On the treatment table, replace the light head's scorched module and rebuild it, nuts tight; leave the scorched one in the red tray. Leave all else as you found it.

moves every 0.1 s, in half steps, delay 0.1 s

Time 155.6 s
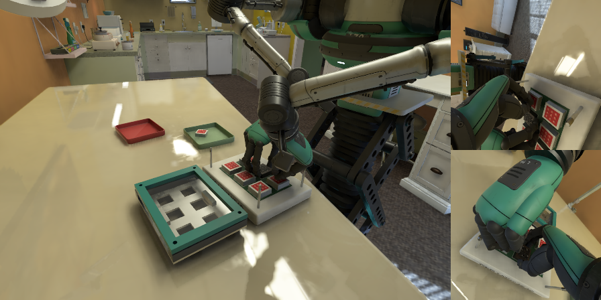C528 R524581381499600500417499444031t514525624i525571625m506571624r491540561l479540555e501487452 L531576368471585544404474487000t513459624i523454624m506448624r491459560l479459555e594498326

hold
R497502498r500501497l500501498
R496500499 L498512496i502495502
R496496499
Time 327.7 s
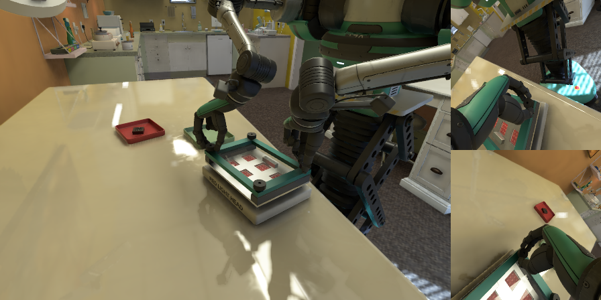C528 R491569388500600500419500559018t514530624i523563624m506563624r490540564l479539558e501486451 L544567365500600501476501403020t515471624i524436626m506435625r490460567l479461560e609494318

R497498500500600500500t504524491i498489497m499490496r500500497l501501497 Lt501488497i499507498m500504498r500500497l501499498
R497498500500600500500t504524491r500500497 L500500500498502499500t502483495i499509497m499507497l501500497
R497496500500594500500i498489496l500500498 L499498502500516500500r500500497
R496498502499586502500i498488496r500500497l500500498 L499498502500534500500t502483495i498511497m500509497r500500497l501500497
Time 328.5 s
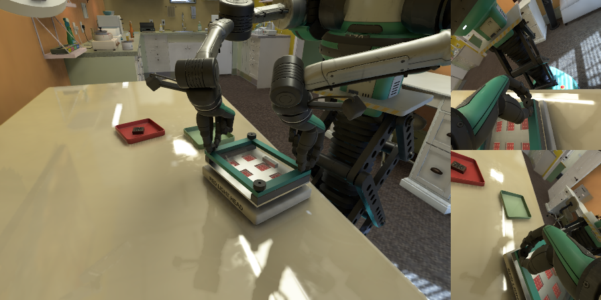C528 R491569388500600500535500594016t513531624i524562625m505562624r491540558l479540553e508499439 L544567365500600501430501429016t515468624i524438626m506437625r490460561l479461554e599495322

R497496500499574502500 L498500499499604502500t502484495r500499497l500499498
R499496502499574502500r499501499l500501499 L500500497499604502500t502483494i498511496
R499496502498574499500 L500498497498604499500t503481494i498512496m500510497
R499496502498574499500 L500498497498604499500t503482494i498511496m500509496r499499499l500499499e464462531
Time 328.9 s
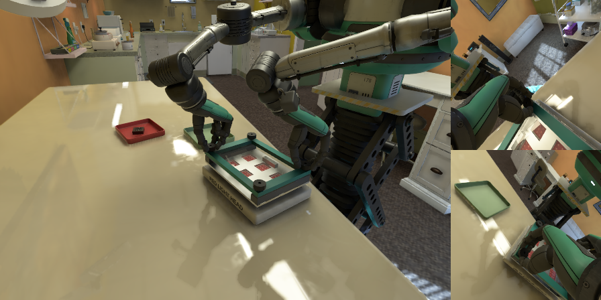C528 R491569388500600500578500562016t513531624i524562625m505561624r490541556l478541551e507502441 L544567365500600501400500499016t514468624i524438625m506437625r490460557l479460552e587492330

R500496500498574499500t506523492r500502500 L500498497499604502500e477448523
R500496500498576499500 L500498497499604502500
R500496500500576500500 L500498497500604500500t504482494i498509497m499509497r500498499l500499499
R500496500500576500500 L500498497502606501500
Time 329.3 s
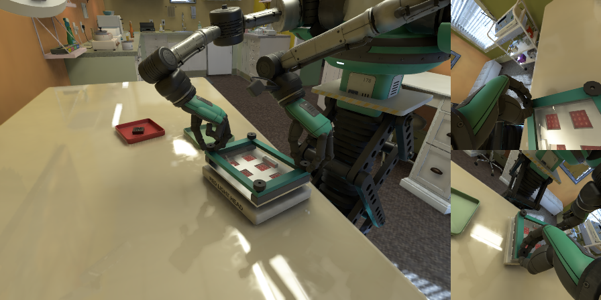C528 R491569388500600500599500512016t514531624i524563625m505561624r490543556l478542551e502504451 L544567365501600500428500569016t513469624i524439625m506437625r490459557l478459551e582485335

R500496500497582500500 L500498497502606501500t505480494i498510497
R502496501497588500500t504522492m501492497 L501498498500604503500
R502496501498596499500 L500498500500604503500
R503496500498602499500t504521492r500500499 L500498500502604501500t503481493i499508497m501506497
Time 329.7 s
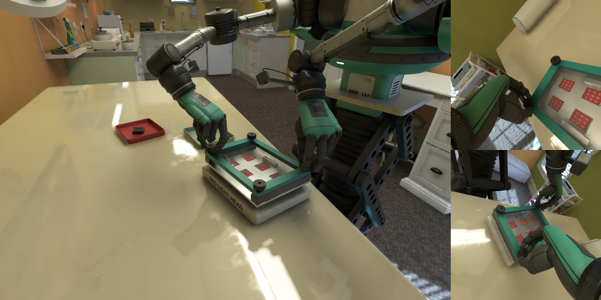C528 R491569388499600501588501452016t515531624i524563625m506561624r490543556l478542551e498505469 L544567365500600500497500600016t515470624i523439625m505438625r490457556l478458551e585478333

R503496500498604499500t504520493i498489496m500493497 L502498501502602501500t502483495i499507498m501505498
R503496500497600500500 L502498501502602501500t502486495i499506498m501504498
R504496501497580500500 L502498504503602502500t502485495e597504446
R506496499496556499500 L501496506503600502500e623546432
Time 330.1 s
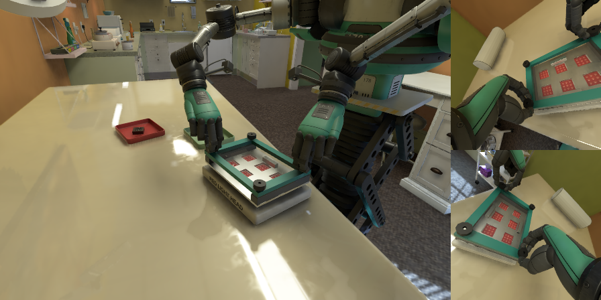C528 R491569389500600501533501406016t515531624i524563625m506562624r490543556l478542551e497502487 L544567364501600499567500574017t515470624i523439625m506437625r490457556l478458551e596470327

R504496498498532499500 L499496504503582502500t502482494i499508497m500507497e614556445
Rt504522492m500492497 L499496504500558503500t504477492i498512496m500510496e583542468
L499496504500532503500t504476491m499511496
R503496500497500500500 Lt504475491i498512496
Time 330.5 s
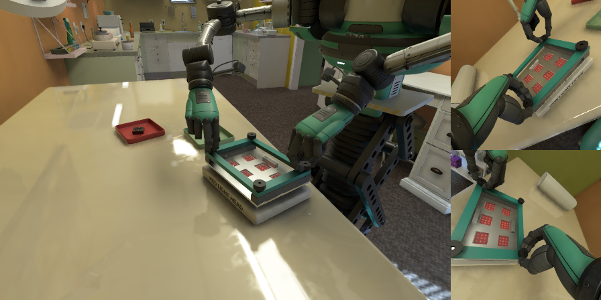C528 R491569388500600501514501401016t514531624i524562625m506561624r490543556l478542551e498500492 L544568364500600499595500530016t514469624i523439625m506437625r490457556l478458551e618479316

Le507504497
Lt504476491
Lt504478493i499509497m501508497
Rt504519494i498491497m500494497 Lt503483495i499508498m501506498
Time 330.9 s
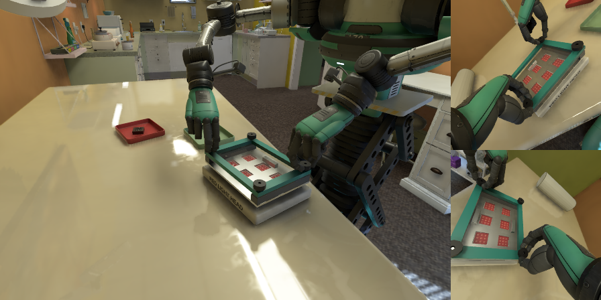C528 R491569388500600500514500401016t514531624i524562625m506561624r490543556l478542551e498500492 L544568364499600500596501527015t514469624i523439625m505438625r490457556l478458551e620481316

R504494498t502508498i499496499m500497499 L500494503500498500500t501493498i499503499m500503499
R504494498500500500500t500499500i500501500m500501500 L500494503500496500500t500500499i499500500m499500500e500506500
R503492500t500499500e500490497 L499492502500492500500t500501500i500499500m499499500e501512496
R504492501t500499500i500502500m500502500 L500492500501490498500t500501500i500498500m500498500e501512498
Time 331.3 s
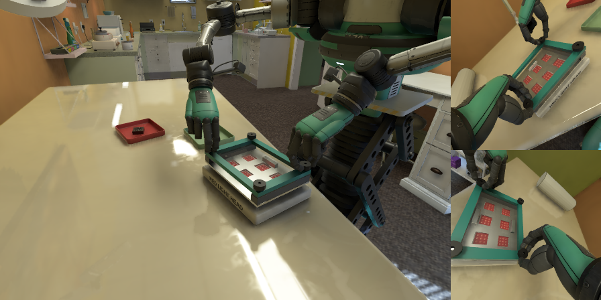C528 R491569388500600500513500401019t514529624i524563625m506562625r490543556l478542551e498500492 L544567364499600500596501529019t513472624i523439626m505437625r490457556l478458551e621482316

R503492500t500499500i500502500m500502500 L501494498501478498500t501501500i500497500m500498499e490512500
R502496501500498500500t500496500i500505500m500505500r500500501 L501498498500464500500t501503500i500495500m500496500
R500496500500484500500t501492499i500508500m500509500r500499502l500499501 L498498499498440499500t501507500i500490500m500492500r500502504l500501501
R499500502500468500500t501493500i500506500r500498506l500498505 L498500499500414497500t501506500i500492500m501493500r500501504l501502505
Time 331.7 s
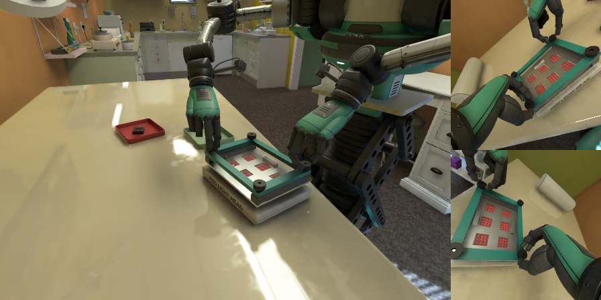C528 R491568388500600500515500401026t514526624i524567625m506566625r490543556l478542551e498498492 L544566364499600500588500548025t514474624i523435625m505433625r490457556l478458551e619484316

R497500500500442500500t501496500r500499504l500499504 L498500499498402499500r500502507l500501504e402518532
R498500499502418501500m500501500r500497505l501499506 L498500499498402499500l501501506e408514538
R498500499500404500500r500498504 L498500499498402499500r500501505
R501500498499398502500t500501500l501499504 L501502498500398497500r500500502l501501504e427510542
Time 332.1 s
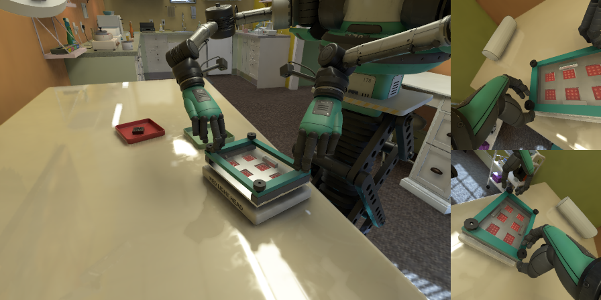C528 R491568388500600501560501420037t515520624i524572625m506573625r490540562l478540556e497502485 L544566364500600500536500593036t515479624i523428626m506428625r490460563l479460556e600488322

R501498498499398502500r500500502l500500502 L502504497500396497500r500500502l500500502e427474549
R500498500502404501500 L500500497497396498500e434448552
R497498500502414501500r500501501 L500498497497394498500e455464539
R497498500500420503500r500501501 L501498498498394499500e471486528
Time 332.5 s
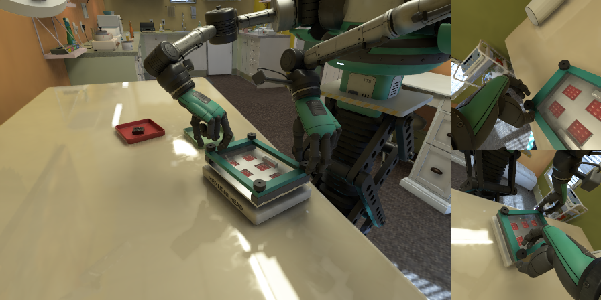C528 R491568388501600500598499479036t515521624i524572625m506573625r490539565l479539559e498504466 L544566364500600500461500592036t515479624i523428626m506428625r490460566l479461559e586485331

R500502500500422503500 L503502500500394500500e486500512
R498500499502424504500 L501498498500396500500
R498500499502424504500 L501498498500396500500
R497500500502424504500 L501500498500396500500
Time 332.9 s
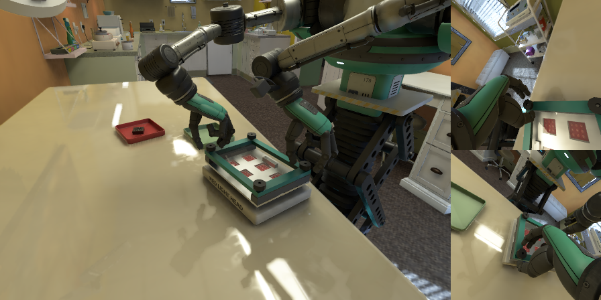C528 R491568388501600499593500536036t515521624i524572625m506573625r490540566l479539559e503503450 L544566364500600500407500537036t515479624i523428626m506428625r490460566l479461559e582485334

R499500502500424503500 L501500498500396500500e527516475
R499500502502424501500 L500500500500396500500
R500500500502426501500 L502500501500396500500
R500498500500426503500 L502502501500396500500
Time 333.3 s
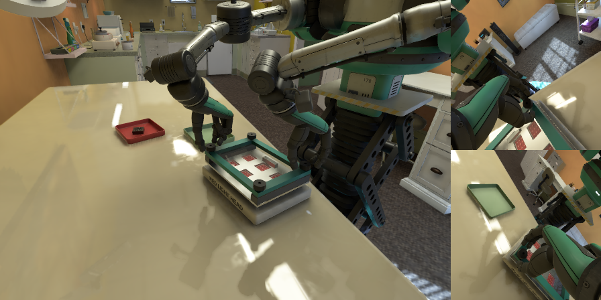C528 R491568388501600500560500580036t515521624i524572625m506573625r490540566l479539559e507501441 L544566364500600500408500461036t515479624i523428626m506428625r490460566l479461559e588489329

R500500500500424503500 L502502501499396502500
R500500500502424501500 L502502501499398502500
R502500501502422501500 L502502501500414503500
R502498501500416500500 L502504501502438501500
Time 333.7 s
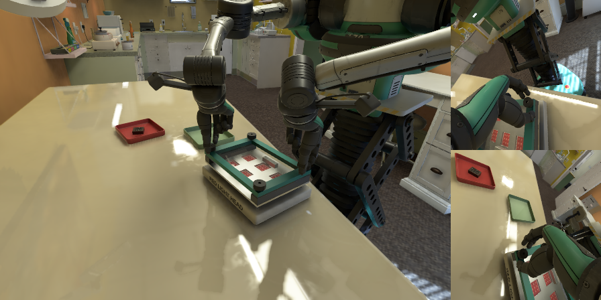C528 R491568388500600500507500600036t515521624i524572625m506573625r490540566l479539559e507498440 L544567364501600500460500408036t515479624i523428626m506428625r490460566l479461559e602491321

R500500503500408500500e484462523 L502502501502464501500
R499502502500402500500e486444524
R499504502502398501500
R500504503503396500500
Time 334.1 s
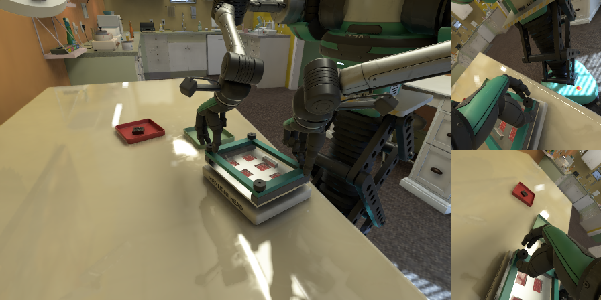C528 R491568388500600499441500581036t515521624i524572625m506573625r490540566l479539559e504489445 L544567364500600501482501402036t515479624i523428626m506428625r490460566l479461559e610491318

R503502502501412498500
R503502502500436500500e485490543
R502502501500464500500
hold
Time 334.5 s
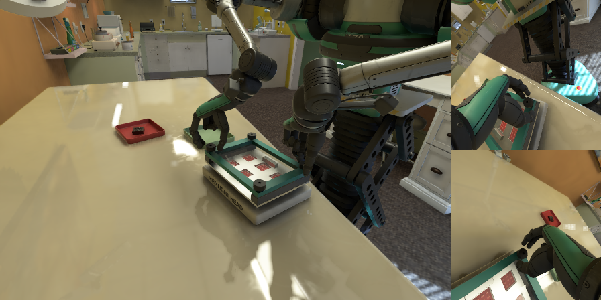C528 R491569389500600500406500535036t515521624i524572625m506573625r490540566l479539559e500483454 L544567364500600501481501402036t515479624i523428626m506428625r490460566l479461559e610491318

R501500498500498500500
hold
Ri500501500 Li500501500
R500498500500502500500t500506500i500495500m500495500 L500500503t500494500i500507500m500505500
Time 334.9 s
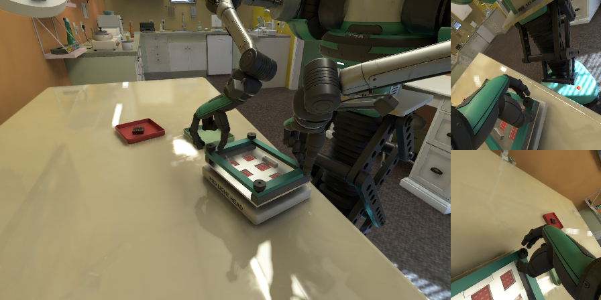C528 R491569388500600500405500532036t515521624i524572625m506573625r490540566l479539559e500483455 L544567364500600501481501402036t515479624i523428626m506428625r490460566l479461559e610491318

R500500500500504500500t500511500i500490500m500489500 Lt500489500i500511500m500511500
R500500500500506500500t501504499i500499500m500499500 Lt500495500i500502500m500502500
R500500500500508500500t501512497i499495499m500495498r500500498l500500498 Lt501487497i499506498m500505498r500500498l500500498
R499498502500518500500t502520494i499493498m500494497r500500497 L499500502t500498500i500501499m500503500r500500501l500501500
